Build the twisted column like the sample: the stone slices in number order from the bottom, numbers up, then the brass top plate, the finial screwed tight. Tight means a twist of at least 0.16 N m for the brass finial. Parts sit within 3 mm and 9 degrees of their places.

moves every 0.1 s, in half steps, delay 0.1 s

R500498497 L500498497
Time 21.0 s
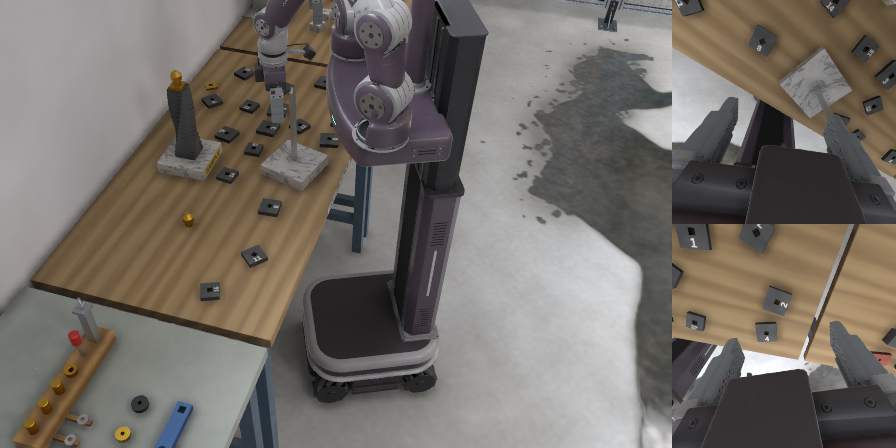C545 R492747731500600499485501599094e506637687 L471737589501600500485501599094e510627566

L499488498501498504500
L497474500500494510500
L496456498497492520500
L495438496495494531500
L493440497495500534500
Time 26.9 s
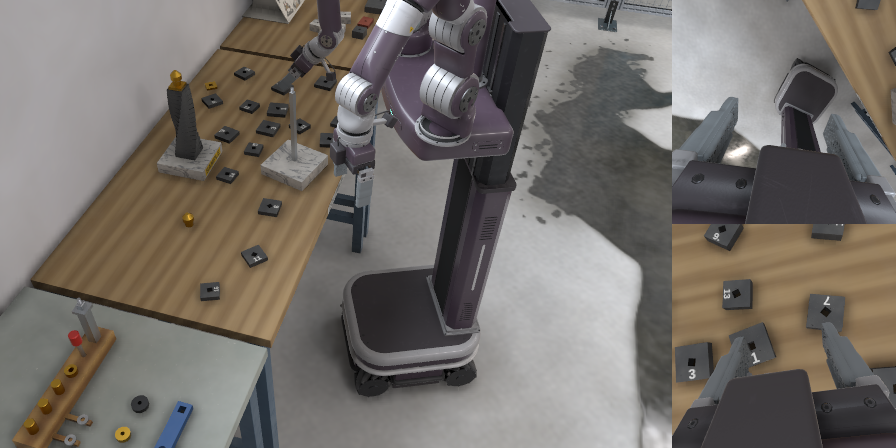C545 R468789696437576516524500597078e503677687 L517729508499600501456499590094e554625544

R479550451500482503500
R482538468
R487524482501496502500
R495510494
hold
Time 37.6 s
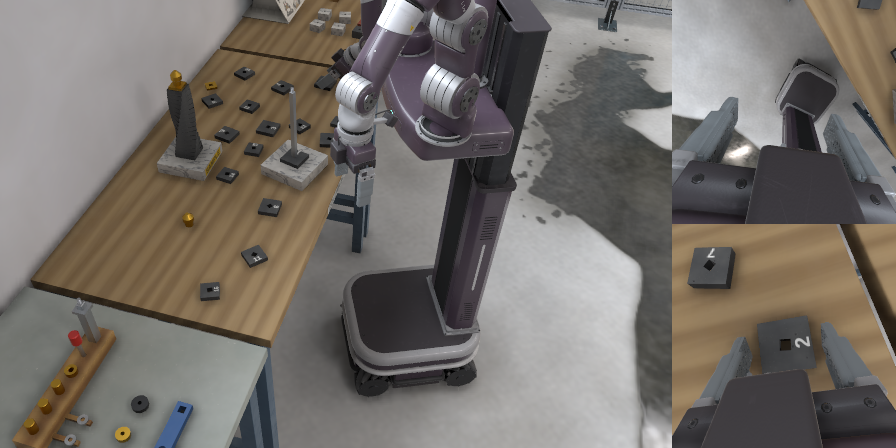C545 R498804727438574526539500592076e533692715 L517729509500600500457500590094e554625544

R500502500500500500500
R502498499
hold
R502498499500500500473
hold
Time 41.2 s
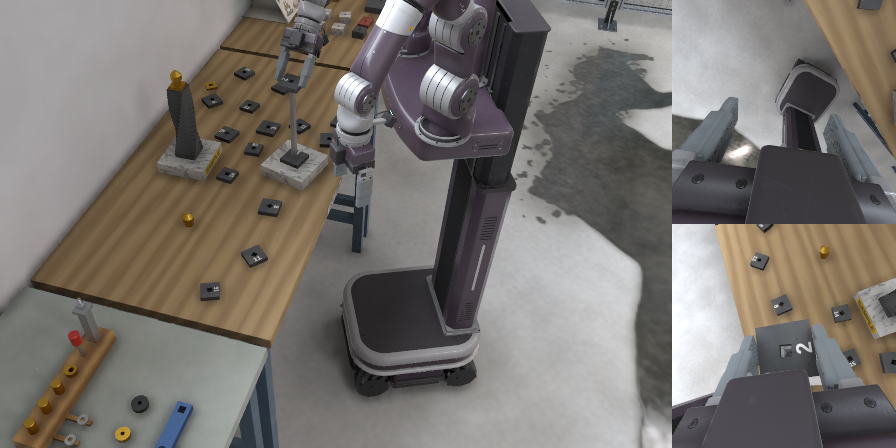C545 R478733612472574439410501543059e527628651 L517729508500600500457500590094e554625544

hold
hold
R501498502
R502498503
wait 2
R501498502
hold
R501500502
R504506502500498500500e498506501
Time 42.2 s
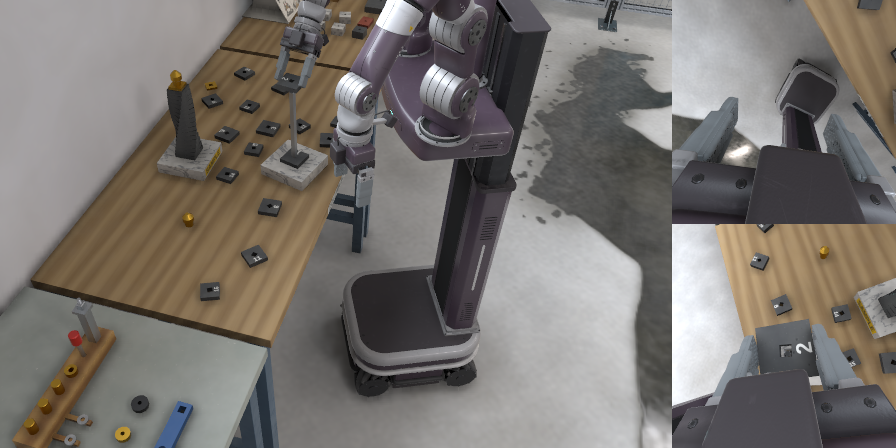C545 R478733613472574439410500543059e527628651 L517729509500600500457500590094e554625544

R504514502501496502500e493514500 Le495496496
R501520502
R501522502
R501526502
R501534502
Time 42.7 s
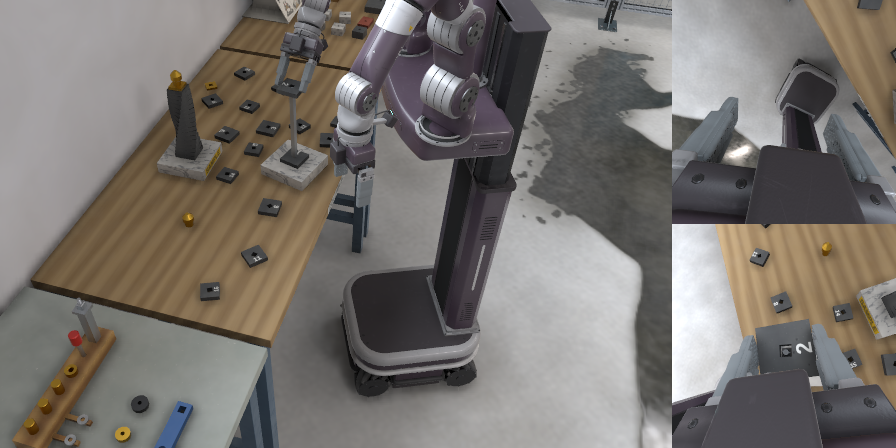C545 R478739613473574439409500541058e522632651 L517729509500600500457500590094e554624544

R501564502498500501500
R500590500
R500608500
R498614501
R498616501
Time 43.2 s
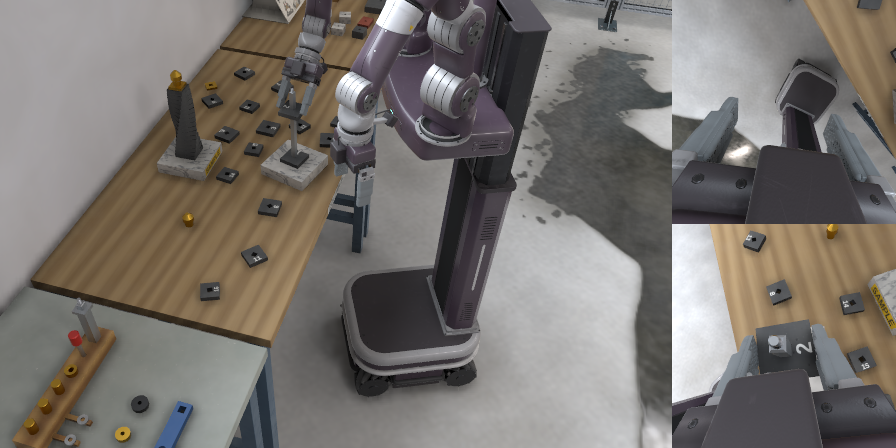C545 R479761613473573438409500540059e504653650 L517729509500600500457500590094e554624544

R498612501
R498602501
R500586503
R500558503
R501534502503502500516
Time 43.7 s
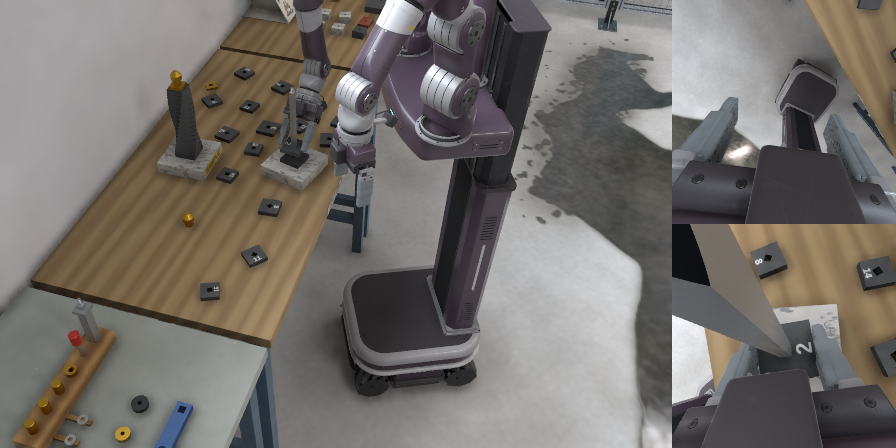C545 R479790613473573438409500541059e493678650 L517729508500600500457500590094e554624544

R501514502
hold
hold
hold
hold
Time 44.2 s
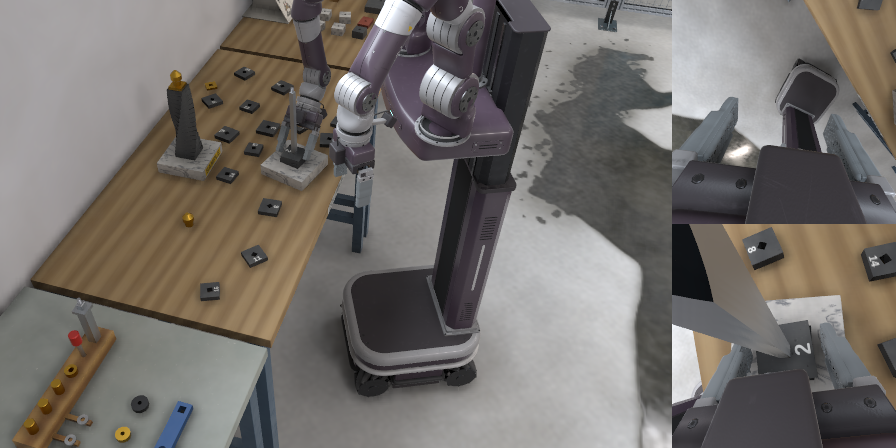C545 R478792613472574439409500541075e493680649 L517729509500600500457500590094e554624544

hold
R508486514499500498504
R511476532
R503474559500498500497
R493478582500496500500
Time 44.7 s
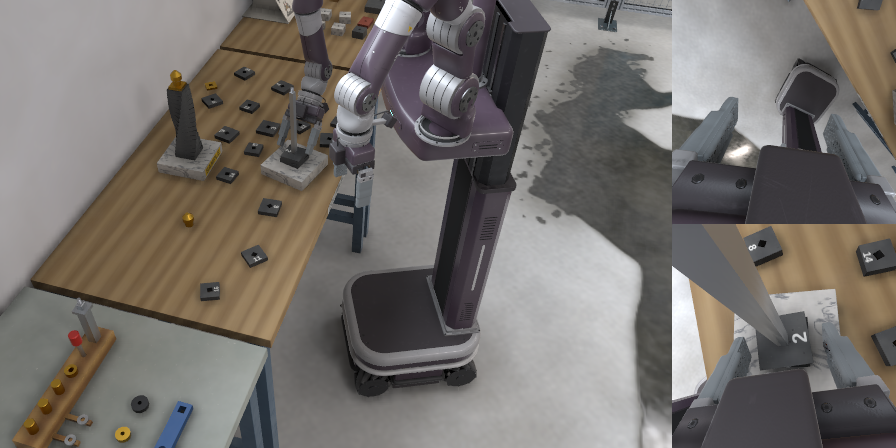C545 R479788620473574439409500541078e494676657 L517730508500600500457500590094e554624544

R470496591500494500500
R448516595500492500500
R442522597502492499500
R444520597502494499500
R450514595503496500500
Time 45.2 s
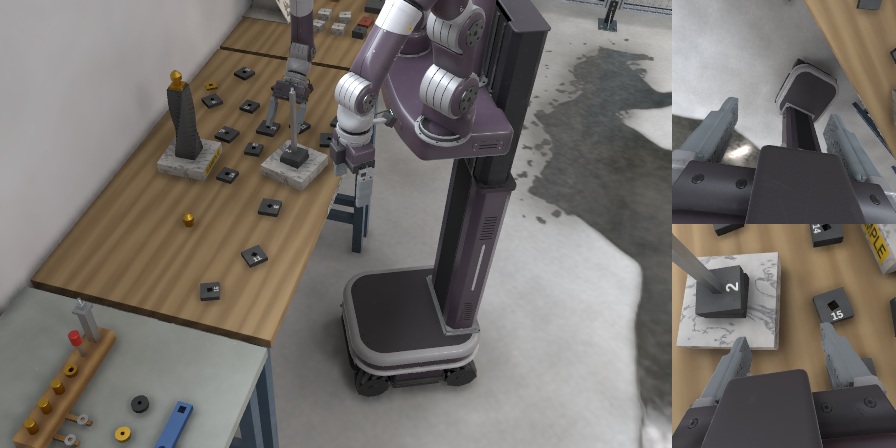C545 R466791646477574436406501535076e491680679 L517729509500600500457500590094e554624544

R460512588503496500500
R468520568
R473530544
R481528521
R489522505501500502500
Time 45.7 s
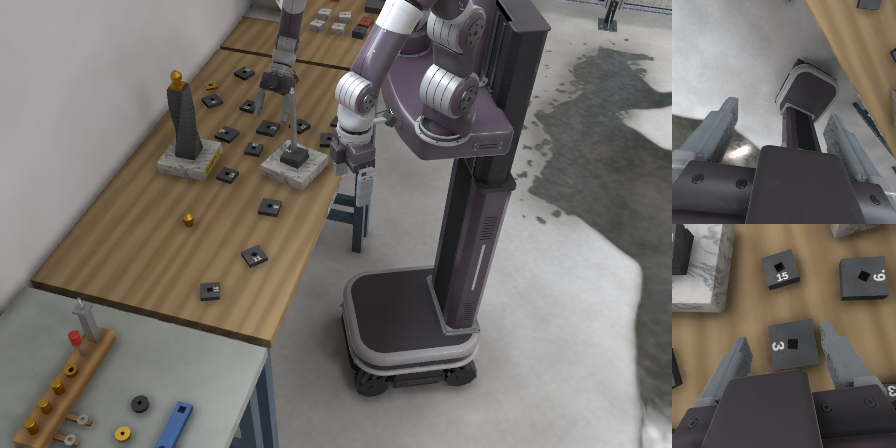C545 R458797662479574436405501533076e490689688 L517729509500600500457500590094e554624544

R496510501
hold
hold
hold
R499516491
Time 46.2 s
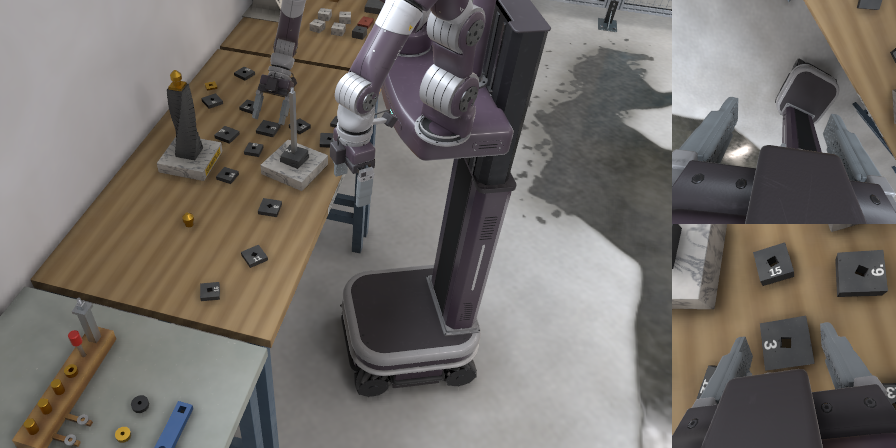C545 R457799662478574437405500533076e490690688 L517729509500600500457500590094e554624544

R495532484500502500500
R498526487
R501510494
hold
R502498499
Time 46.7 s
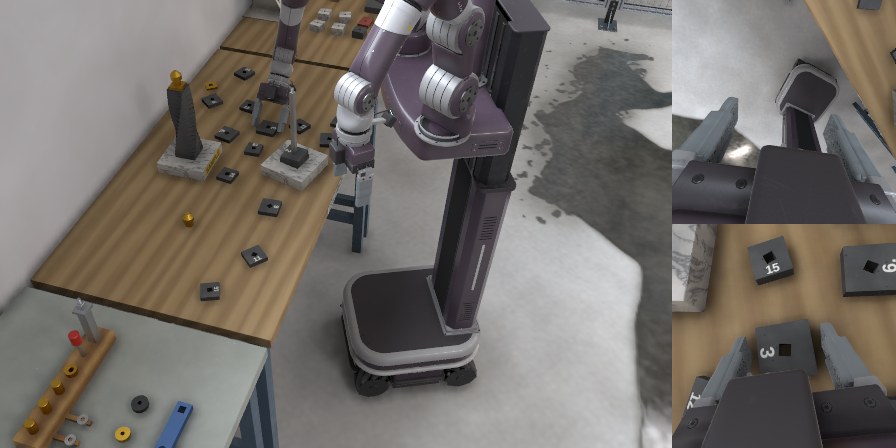C545 R456804659478574437406500533076e489695687 L517729509500600500457500590094e554624544

hold
R502498499500500500473
hold
hold
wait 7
R503476498
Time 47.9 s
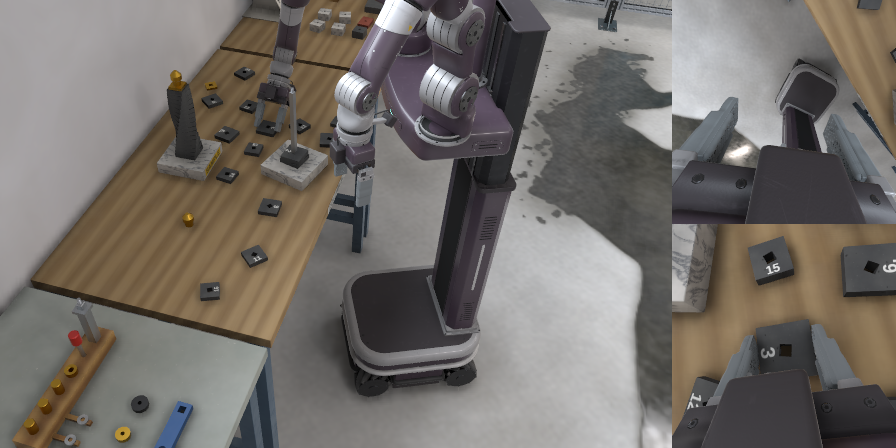C545 R456804659478574437406500533058e489695687 L517729509500600500457500590094e554624544

R505448494
R512418479500496500500
R521396460500490500500
R526386447500488500500
R528386440497490500500
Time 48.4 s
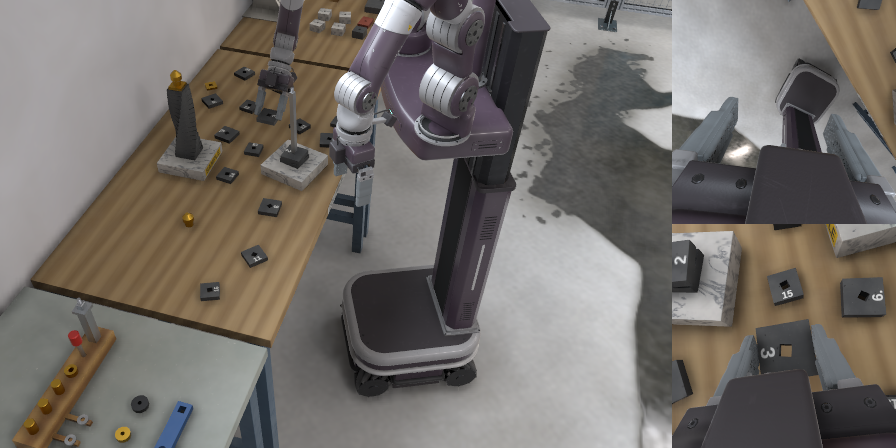C545 R459785654480575437405499530058e492672680 L517729509500600500457500590094e554624544

R528386440
R528384443497496500500
R529382444
R527382446499500498500
R527382446499504498500
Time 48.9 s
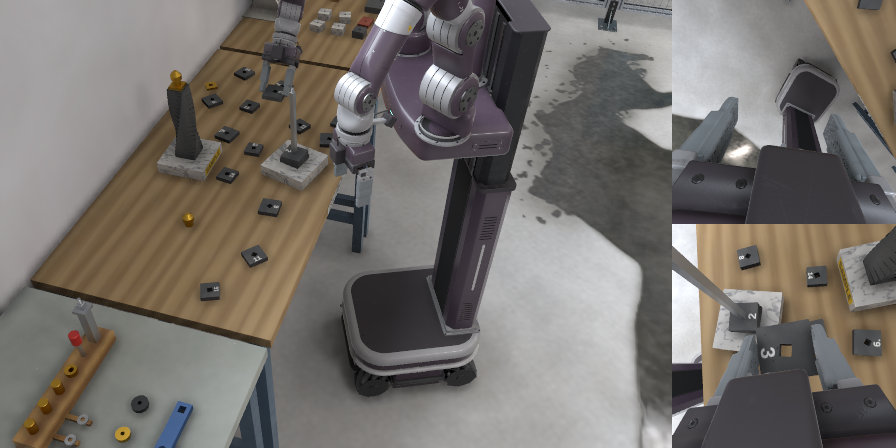C545 R466753638481575436404499527058e507644666 L517729509500600500457500590094e554624544

R527386446497506500500
R533402439497504500500
R537426431497504500500
R534470431
R530510439497502500500
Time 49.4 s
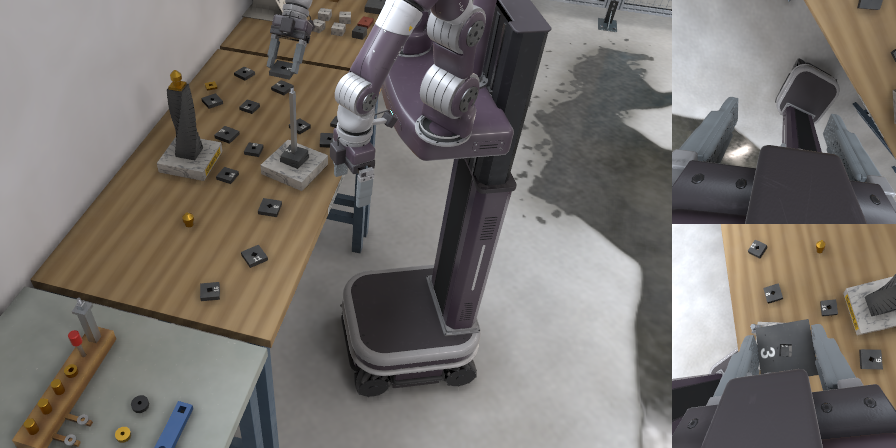C545 R474729622477575438406499533058e527628654 L517729509500600500457500590094e554624544

R523520456
R516514474
R509506489
hold
hold
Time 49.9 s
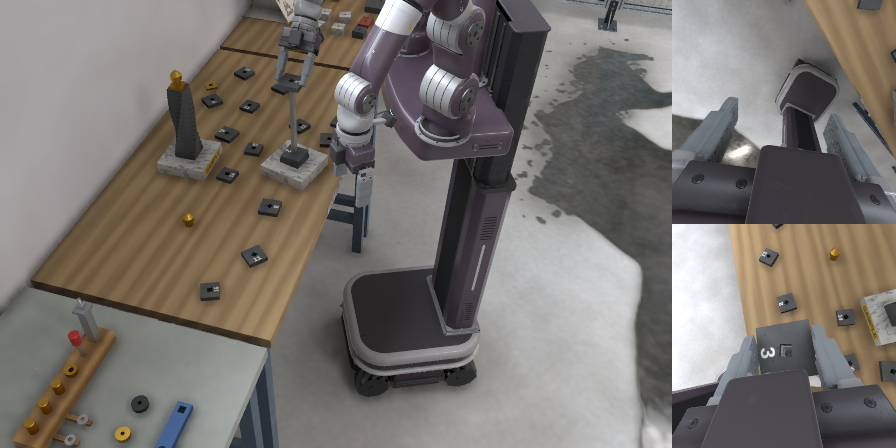C545 R479733613478574437406500534058e526630651 L517729509500600500457500590094e554624544

R503498500
R503500500
R501506502
R501514502
R501520502
R501520502
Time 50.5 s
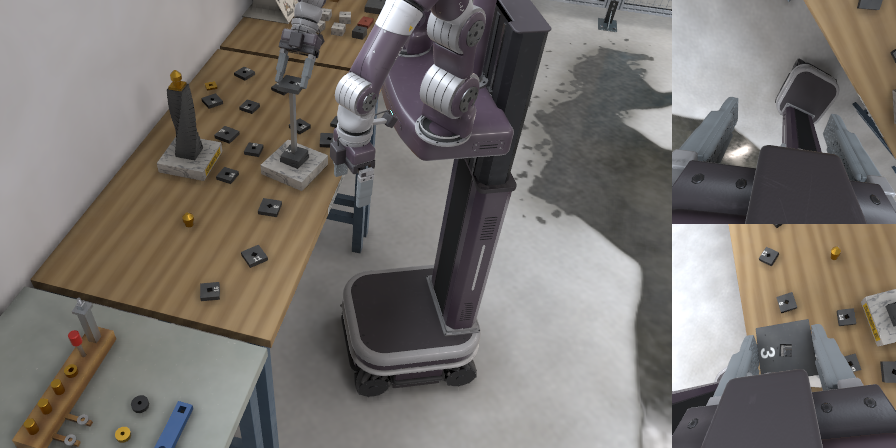C545 R479735613478574437406500533058e524632651 L517729509500600500457500590094e554624544

R501522502
R503530500
R503558500
R502584499
R502602499
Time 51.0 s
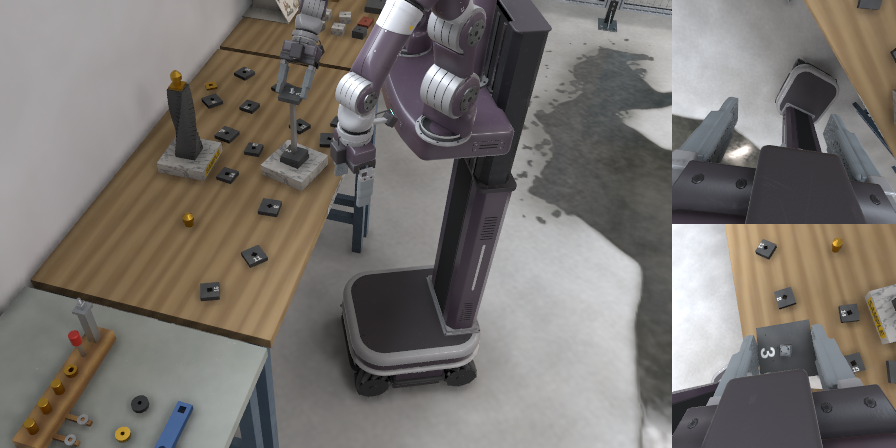C545 R479747613478574437406500533058e514641651 L517729509500600500457500590094e554624544

R502610499
R502612499
R502608499
R502598499e466594497 Le498500501
R502582499
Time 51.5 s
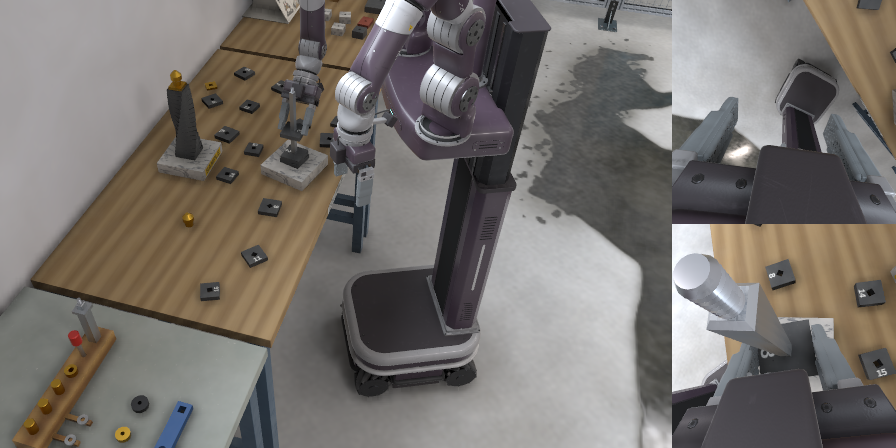C545 R479777613478574436406500533058e498668650 L517729509500600500457500590094e554624544

R503554500
R503530500501500502516
R503514500
hold
R503498500
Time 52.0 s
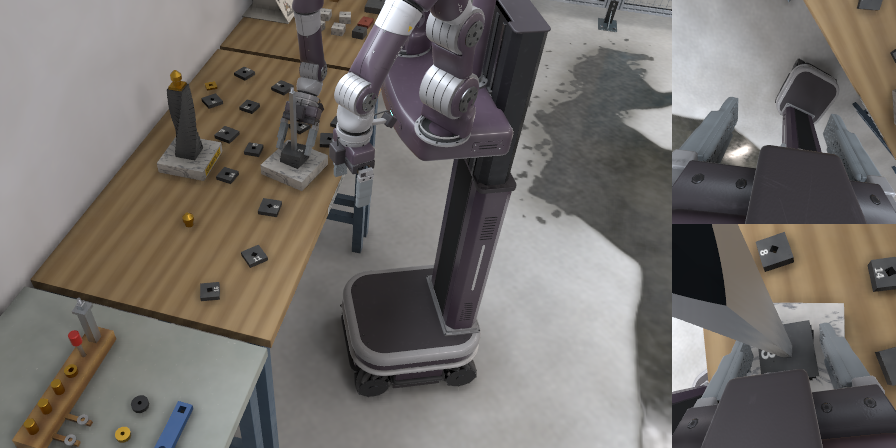C545 R479789613477574437406499533074e495677650 L517729508500600500457500590094e554624544

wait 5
R501498502
hold
R501500502
hold
hold
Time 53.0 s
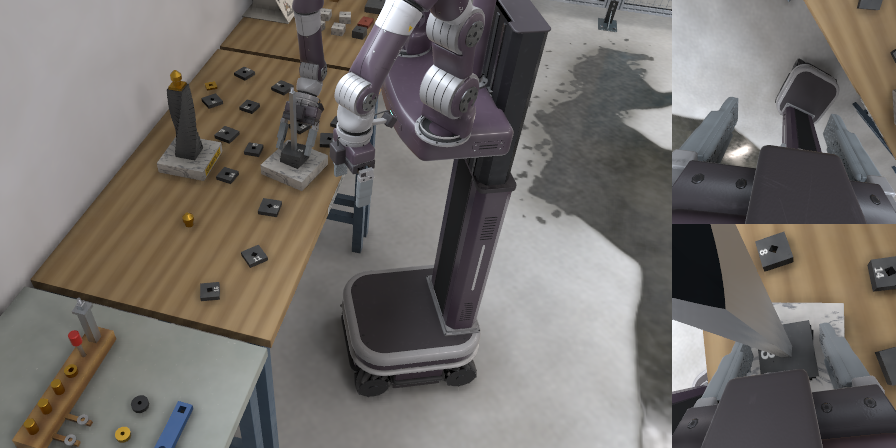C545 R479789613477574437406500533074e495677650 L517729509500600500457500590094e554624544

R508484519499502498504
R515472541
R524472574500506500500
R531480604500514500497
R534498619500520500500
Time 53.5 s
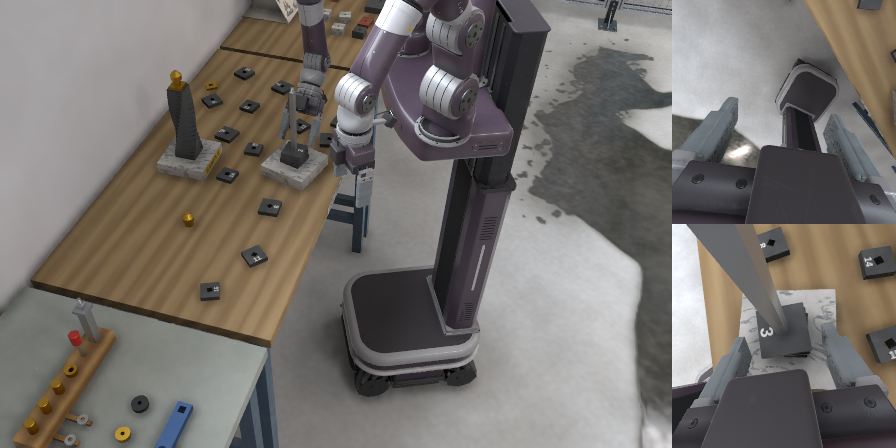C545 R483784625475574438407500537078e499671665 L517730508500600500457499590094e554624544

R535514623500526500500
R536522625502530499500
R539522625502534499500
R546520622502538499500
R553516622502542499500
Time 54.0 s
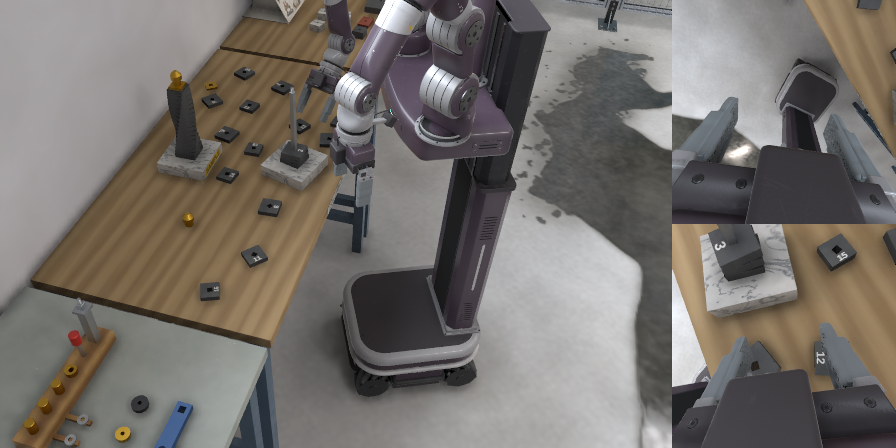C545 R492788659458573446421501562075e515677697 L517729509500600500457500590094e554624544

R558512618502546499500
R564510616503550498500
R569508616503552498500
R570506614502554499500
R571506612502554499500
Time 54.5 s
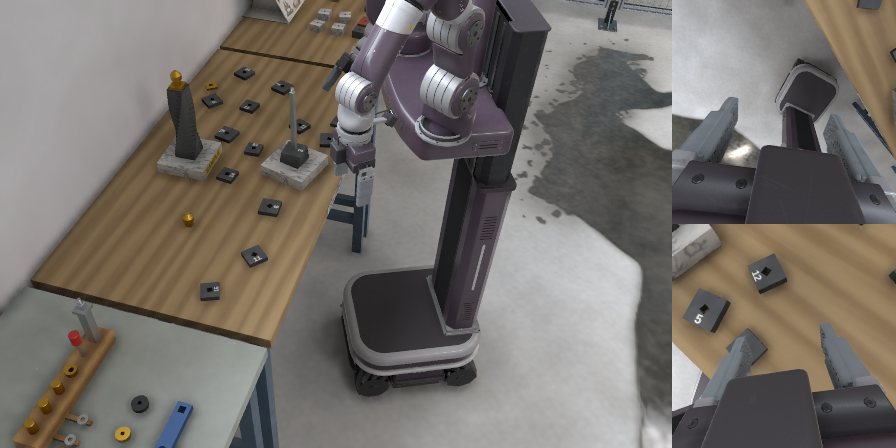C545 R511791694437574474462500592075e547679715 L517729509500600500457500590094e554624544

R566510605500552497500
R550520590500544497500
R533528570502536499500
R516530545502524499500
R503526525502514499500
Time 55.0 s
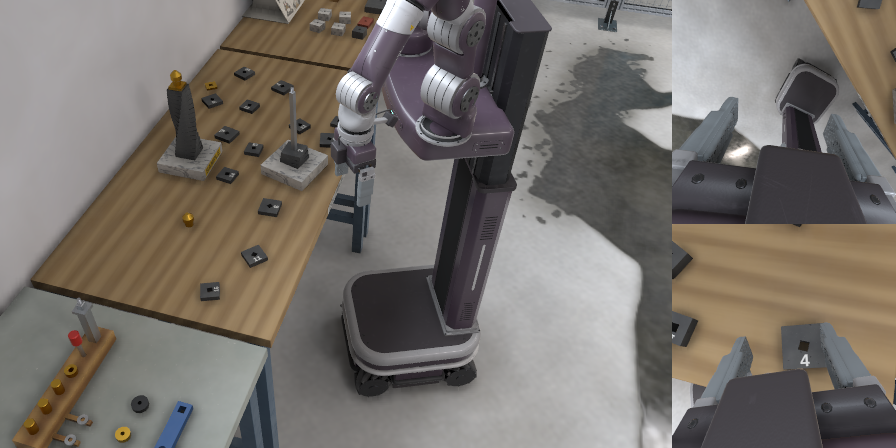C545 R522796715432574497497501600075e562685718 L517729509500600500457500590094e554624544

R501514512
hold
hold
hold
hold
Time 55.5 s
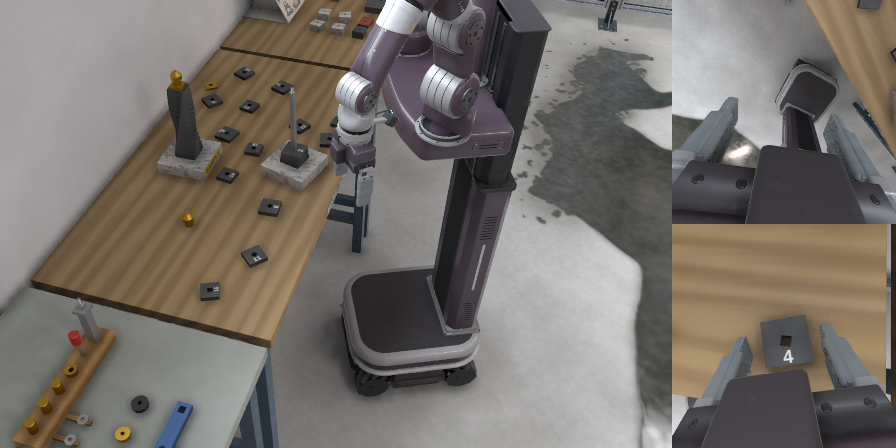C545 R522799717433574500501500600075e562687718 L517729509500600500457500590094e554624544

R499500498
R498500497
R498498497
hold
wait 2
R490518500
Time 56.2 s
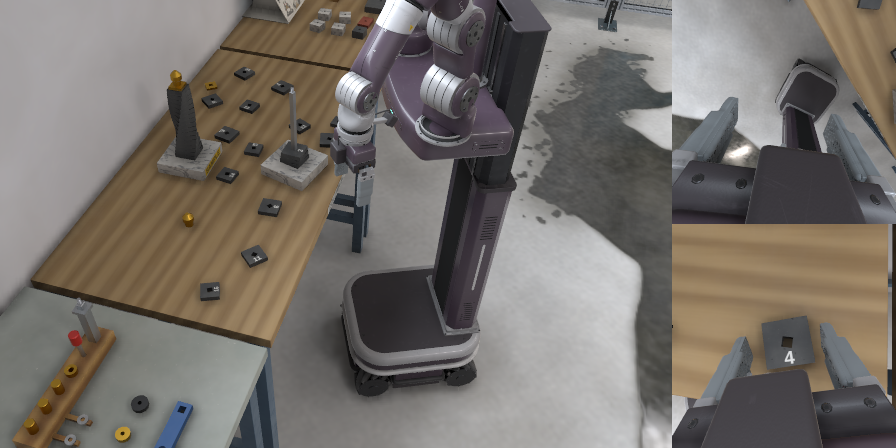C545 R522799717433574500501500600075e561687718 L517729509500600500457500590094e554624544

R481532501
R484524502
R493510500502502499500
R499502498
hold
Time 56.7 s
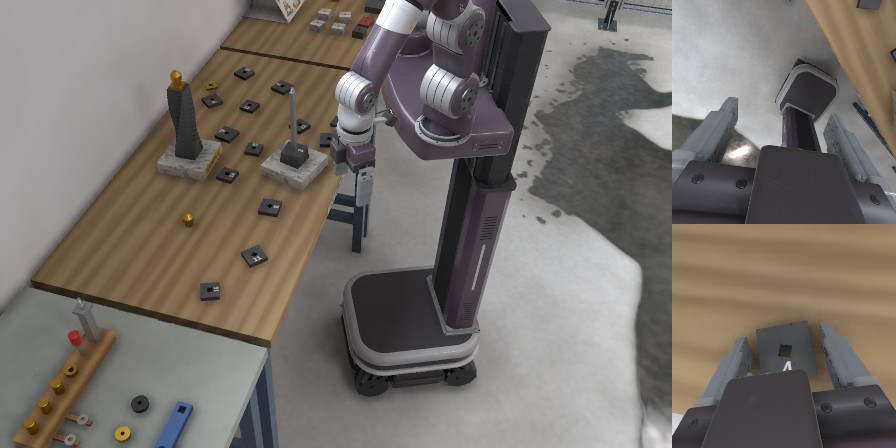C545 R519804717433574501501500600075e558692719 L517729509500600500457500590094e554624544

R502498499500500500500
R500500500500500500473
R500500500
hold
hold
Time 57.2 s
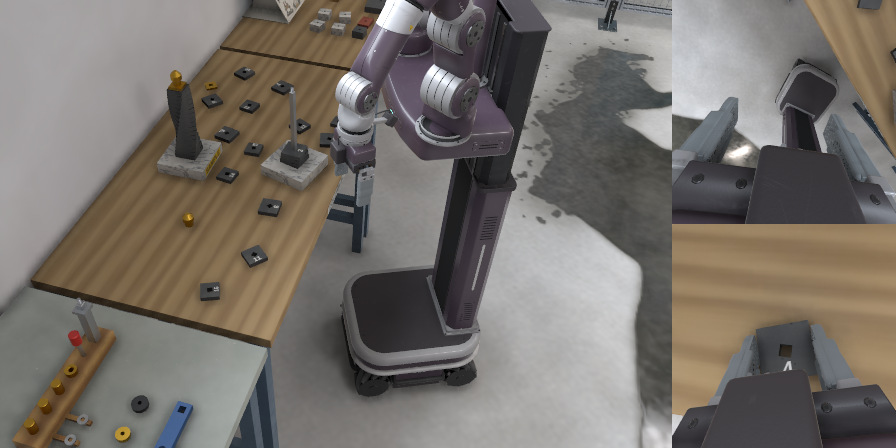C545 R519804718433574501501500600056e558692719 L517729509500600500457500590094e554624544

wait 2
R499476498
R497452492500496500500
R485434462498480501500
R468422429498464501500
R459422409500452500500
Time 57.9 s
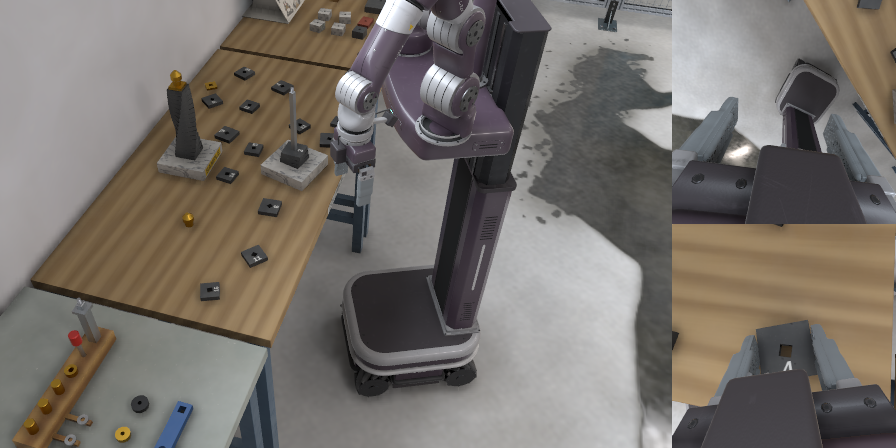C545 R517793712434575494492500600056e554678716 L517729509500600500457500590094e554624544

R455428397498444501500
R455430394497442502500
R457430396497446502500
R458428394498448501500
R462426397498452501500e438432424
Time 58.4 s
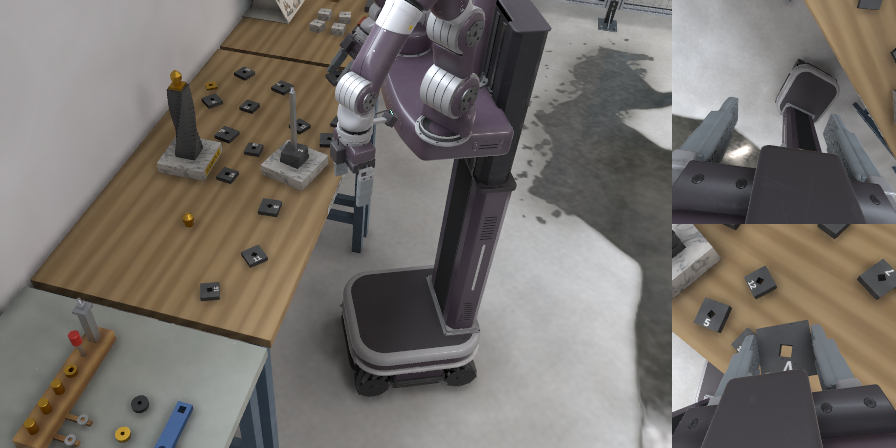C545 R505773685445575464445500583056e535658704 L517729509500600500457500590094e554624544

R463424398497456502500
R465422400497458502500
R466422401497462502500
R467420403497468502500
R468418405498470501500
